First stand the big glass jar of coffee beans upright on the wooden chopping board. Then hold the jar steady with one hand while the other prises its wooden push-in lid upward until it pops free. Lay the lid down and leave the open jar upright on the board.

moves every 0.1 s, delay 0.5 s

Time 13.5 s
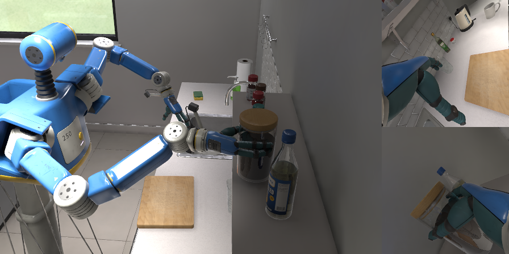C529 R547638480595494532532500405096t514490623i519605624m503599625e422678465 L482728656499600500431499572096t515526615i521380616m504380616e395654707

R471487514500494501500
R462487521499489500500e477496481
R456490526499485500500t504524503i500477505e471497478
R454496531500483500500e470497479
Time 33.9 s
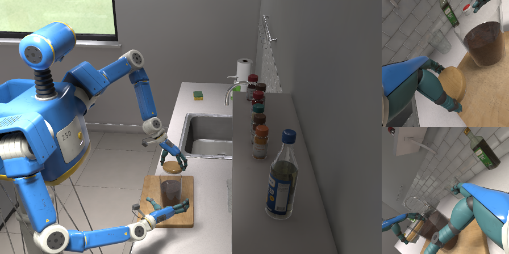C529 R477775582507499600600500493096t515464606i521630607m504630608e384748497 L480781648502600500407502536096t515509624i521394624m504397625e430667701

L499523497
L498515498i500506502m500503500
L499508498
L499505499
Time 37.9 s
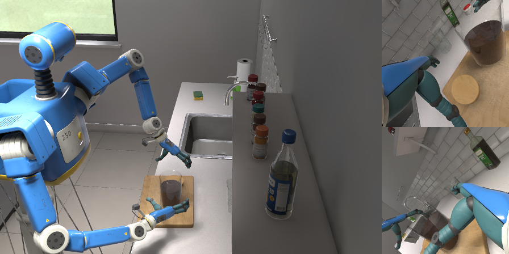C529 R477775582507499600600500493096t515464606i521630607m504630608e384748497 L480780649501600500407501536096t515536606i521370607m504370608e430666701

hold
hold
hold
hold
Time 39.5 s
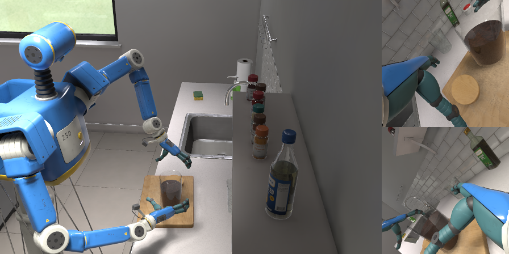C529 R477775582507499600600500493096t515464606i521630607m504630608e384748497 L480780649501600500407501536096t515536606i521370607m504370608e430666701

done
